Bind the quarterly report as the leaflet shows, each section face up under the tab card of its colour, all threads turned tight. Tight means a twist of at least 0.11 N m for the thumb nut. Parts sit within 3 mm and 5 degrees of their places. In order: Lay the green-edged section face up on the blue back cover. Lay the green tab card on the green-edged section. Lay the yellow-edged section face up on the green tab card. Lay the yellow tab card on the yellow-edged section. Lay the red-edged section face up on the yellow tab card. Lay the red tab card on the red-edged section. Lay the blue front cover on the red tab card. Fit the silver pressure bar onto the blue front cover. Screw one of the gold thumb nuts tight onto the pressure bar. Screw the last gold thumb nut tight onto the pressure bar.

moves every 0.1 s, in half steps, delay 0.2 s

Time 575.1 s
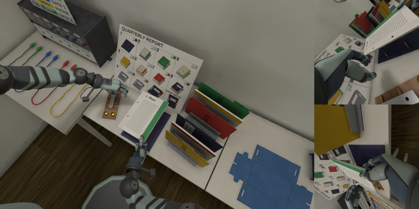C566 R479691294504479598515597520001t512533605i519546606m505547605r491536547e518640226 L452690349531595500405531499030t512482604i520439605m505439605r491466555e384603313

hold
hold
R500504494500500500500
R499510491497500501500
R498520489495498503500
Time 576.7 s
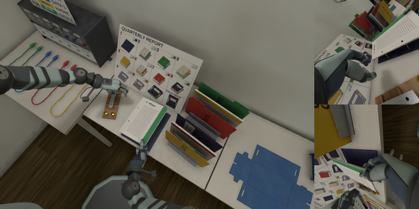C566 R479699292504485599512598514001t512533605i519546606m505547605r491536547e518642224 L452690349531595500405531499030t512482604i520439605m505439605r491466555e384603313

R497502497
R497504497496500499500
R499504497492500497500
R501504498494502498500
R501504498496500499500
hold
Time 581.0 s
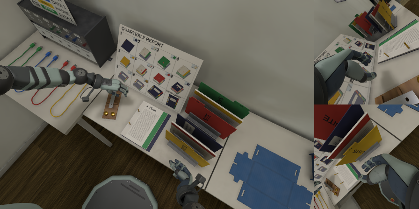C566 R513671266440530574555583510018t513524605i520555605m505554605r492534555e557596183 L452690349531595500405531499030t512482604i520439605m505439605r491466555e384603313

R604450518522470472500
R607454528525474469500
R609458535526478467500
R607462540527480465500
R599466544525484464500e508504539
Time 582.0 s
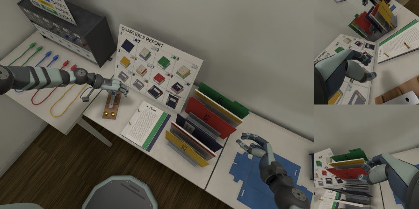C566 R569651285434544561574523563018t513524605i520555605m505554605r492534555e557590180 L452690349531595500405531499030t512482604i520439605m505439605r491466555e384603313

R553494562514504465500
R540496551512504470500
R525498538510504478500
R511500518504504489500
R501498503
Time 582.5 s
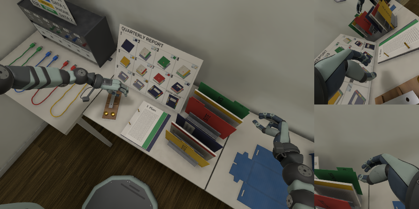C566 R584650301450554568577490564018t513524605i520555605m505554605r492534555e557594197 L452690349531595500405531499030t512482604i520439605m505439605r491466555e384602313

hold
hold
hold
hold
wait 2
R496498499
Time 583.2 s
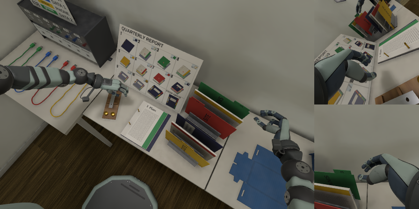C566 R585650303453555569577488562018t513524605i520555605m505554605r492534555e557595200 L452690349531595500405531499030t512482604i520439605m505439605r491466555e384602313

R496498499
hold
R496498499
hold
R496498499
R490504505
R483512511
R477518518501498498500
R474520521
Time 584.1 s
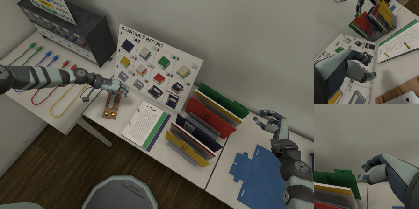C566 R584651303453555569577488562018t513524605i520555605m505554605r492534555e557595201 L452690349531595500405531499030t512482604i520439605m505439605r491466555e384602313

R472520520
R473518516
R478512514
R485508508
R492504504
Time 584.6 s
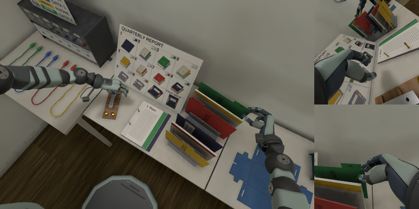C566 R578656309453555569577487563018t513524605i520555605m505554605r492534555e555599205 L452690349531595500405531499030t512482604i520439605m505439605r491466555e384602313

hold
hold
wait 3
R499496497
hold
hold
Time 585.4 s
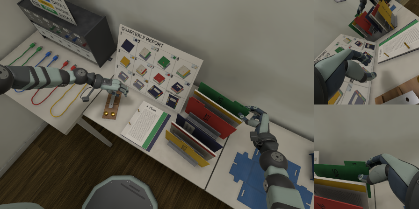C566 R576658310453555569577487563018t513524605i520555605m505554605r492534555e555600207 L452690349531595500405531499030t512482604i520439605m505439605r491466555e384602313

hold
R498494493t500504499i500498500m500497500
R499490491t500506499i500496500m500495500
R498492493t500505500
Rt500504500i500496500m500495500
R499498497t500503500i500496500m500495500
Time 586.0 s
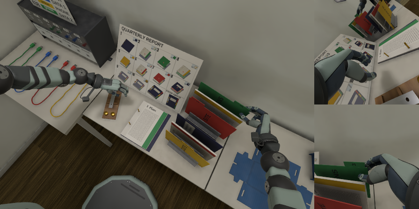C566 R576657309453555569577487563013t513527604i520553605m505552605r492534555e555599206 L452690349531595500405531499030t512482604i520439605m505439605r491466555e384602313

Rt500504500i500496500m500495500
Rt500504500i500496500m500495500
R499496497t500504500i500496500m500496500
R498484499496500494500t499500500i500495500m500500499
R498470499491500489500t500501499m500498499
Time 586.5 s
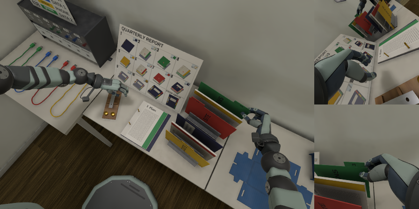C566 R576657309453555569577487563001t513532605i520547605m505545606r492534555e555598205 L452690349531595500405531499030t512482604i520439605m505439605r491466555e384602313

R496454499485502482500t500508497i499498499m500495498r500500499
R494444500479502476500t502516494i498496498m500492497r500500497e506448489
R496440501475502473500t502520492i498494497m499491496e501446496 Le504506499
R496444501475500473500i498493497m499491495
R496448501475500473500m499490495r500500498
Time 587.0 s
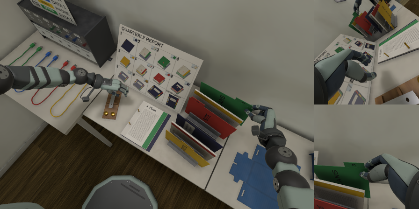C566 R577648309461568562575484564000t513534604i520544605m506544606r492534554e557589203 L452690349531595500405531499030t512482604i520439605m505439605r491466555e384602313

R495452503477500475500r500500498
R490452505479500476500r500500498
R487446506479500476500
R482438511482500479500m497490494r500500498
R475428517485500482500
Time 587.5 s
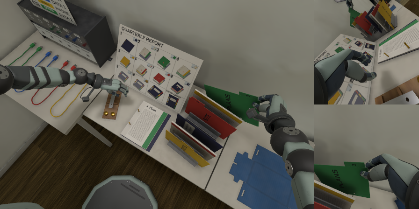C566 R576635310481587545570480568000t513535604i519544605m508544606r492534551e555574205 L452690349531595500405531499030t512482604i520439605m505439605r491466555e384602313

R469420523488500485500
R463412528489502488500t502517493r500501498
R460408531491502490500e463450547
R460406531491500490500e461454548
R459408528491500490500
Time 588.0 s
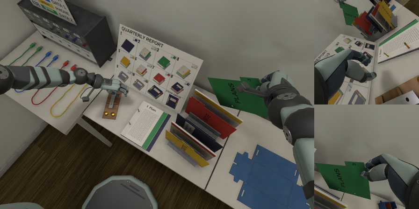C566 R570615315497595532567478571000t513535604i519544605m507543605r492534549e549559213 L452690349531595500405531499030t512482604i520439605m505439605r491466555e384602313

R461410527492500491500r500501499
R470428521494500492500
R478450514496500494500
R490474505497500497500
R498490499
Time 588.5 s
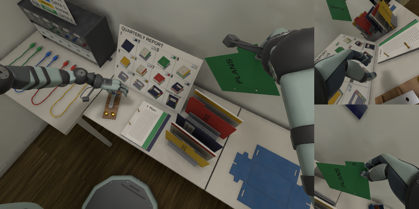C566 R560592323505597525565478572000t513535604i519544605m507543605r492536547e537546224 L452690349531595500405531499030t512482604i520439605m505439605r491466555e384602313

hold
hold
hold
hold
hold
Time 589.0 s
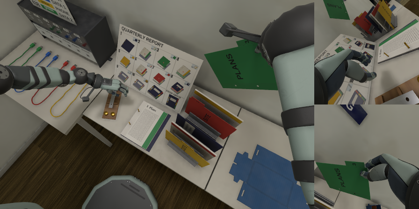C566 R559588324507597524565478573000t513535604i519544605m507543605r492536547e534544226 L452690349531595500405531499030t512482604i520439605m505439605r491466555e384602313

hold
R501500496
R501502496
Rt503518492i499494497m497489494
hold
hold
